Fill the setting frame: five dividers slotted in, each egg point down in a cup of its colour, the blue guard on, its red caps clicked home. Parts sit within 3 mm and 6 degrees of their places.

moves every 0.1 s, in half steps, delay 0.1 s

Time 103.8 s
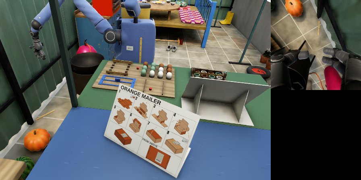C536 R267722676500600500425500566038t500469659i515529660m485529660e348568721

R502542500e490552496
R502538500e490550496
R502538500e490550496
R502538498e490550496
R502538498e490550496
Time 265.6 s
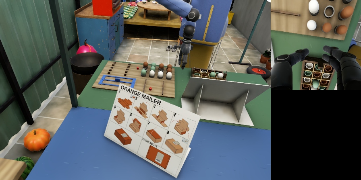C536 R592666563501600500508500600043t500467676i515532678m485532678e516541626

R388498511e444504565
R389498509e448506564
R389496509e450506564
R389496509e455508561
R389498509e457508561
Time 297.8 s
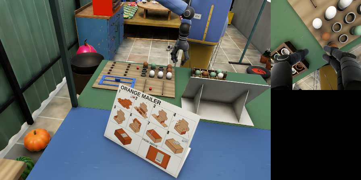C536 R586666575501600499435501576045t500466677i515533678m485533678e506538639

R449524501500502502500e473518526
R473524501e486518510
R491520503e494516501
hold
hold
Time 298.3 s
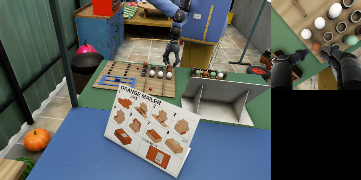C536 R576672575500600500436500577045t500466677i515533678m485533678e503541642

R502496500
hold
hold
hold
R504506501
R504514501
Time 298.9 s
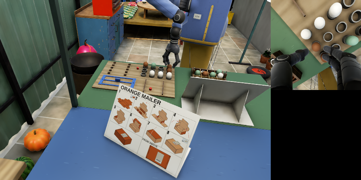C536 R576672575500600500436500577045t500466677i515533678m485533678e503541642

R502524500
R502530500
R502532502
R504528503
R504520501
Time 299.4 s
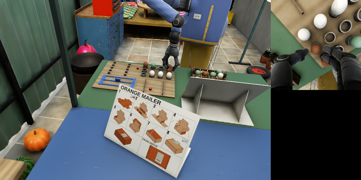C536 R576681575500600500436500577045t500466677i515533678m485533678e502547639

R504514501
R502506500
hold
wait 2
Rt500505500i500495500m500495500
hold
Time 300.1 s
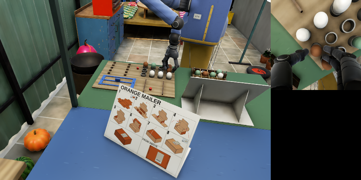C536 R576683575500600500436500577045t500466677i515533678m485533678e502548639

Rt500505500i500495500m500495500
Rt500505500i500495500m500495500
Rt500505500i500495500m500495500
Rt500505500i500495500m500495500
Rt500499500i500500499m500495500
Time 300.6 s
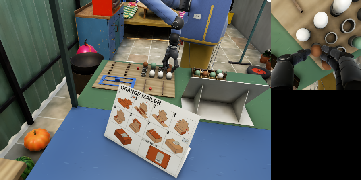C536 R576683575500600500436500577031t500473677i515527678m485525678e502548639

Rt500503499i500497499m500498499
Rt500508497i500494498m500496498
Rt500513496i500492498m500494498
R504490501t500510497i500494498m500495498
R504476501i500493498
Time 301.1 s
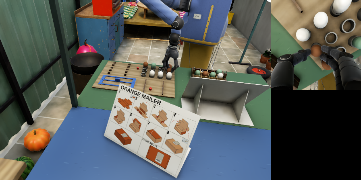C536 R576683575500600500436500577028t500474676i515526678m485524678e502548639

R504456501m500494498e502472511
R504436501
R514418500
R534410502
R559420500t500510497i500492498m500493498e530452489
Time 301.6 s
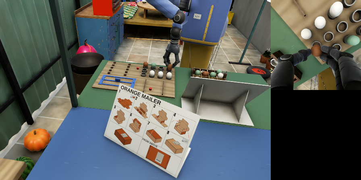C536 R577671575500600499436501577027t500475676i515525678m485524678e503540642

R586442499i500491498m500492498e545462465
R602466498t500511496e554478447
R610484497e555492439
R610496499i500491497e560498435
R609498501e562502436
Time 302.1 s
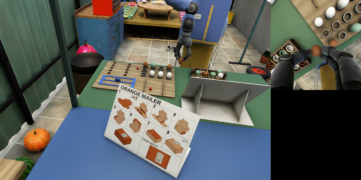C536 R601658575500600499436500577027t500475676i515525678m485524678e519531629

R612496499e566502436
R612498499e568504439
R610498499e571504441
R610498499e573504444
R612498499e574504446
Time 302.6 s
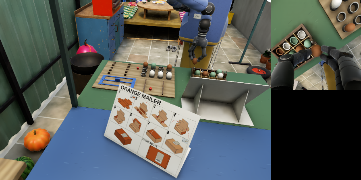C536 R626658575499600500436500577027t500475676i515525678m485524678e535530615

R612498499e578504449
R606502500
R600506499
R581516500
R561524501
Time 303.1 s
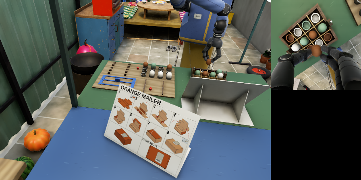C536 R653659575499600500436500577027t500475676i515525678m485524678e557531602

R536528502
R516524501
R504516501
hold
hold
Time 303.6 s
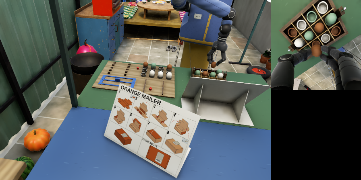C536 R662665575500600500436500577027t500475676i515525678m485524678e565536597

R504496501
hold
hold
hold
R504510501
R504522499
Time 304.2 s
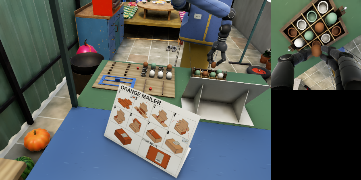C536 R662665575500600499436500577027t500475676i515525678m485524678e565537596

R504536499e504524489
R502544498e504528489
R502548502e500532488
R502542502
R502530502500500500500
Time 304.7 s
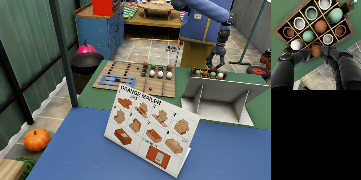C536 R662675574500600500436500577027t500475676i515525678m485524678e566543594

R504520503
R504510501
Rt500510497m500491497
R502498500
hold
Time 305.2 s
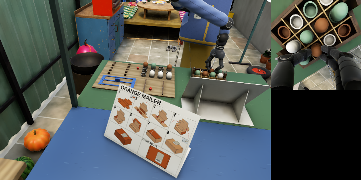C536 R662680575500600500436500577027t500475676i515525678m485524678e567546593

Rt500508497i500493498m500493498
Rt500503499i500498499m500498499
R502496500t500499500i500501500m500501500
Rt500498500i500502500m500502500
R502494500t500497500i500503500m500503500
